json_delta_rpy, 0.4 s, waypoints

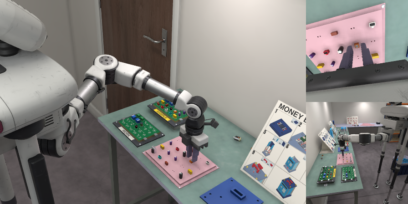R 710 -174 42, 0 0 -100, -15 -99 0, 22. Base. Camera -142 -839 953, 59 61 -53, 72 -69 1

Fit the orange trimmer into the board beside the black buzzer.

{"arm": {"position": {"x": -0.6, "y": 0.6, "z": -14.7}, "rotation": {"roll": -0.1, "pitch": 0.0, "yaw": 0.0}}, "base": {"forward": -0.1, "left": -0.1, "turn_left": 0.0}}
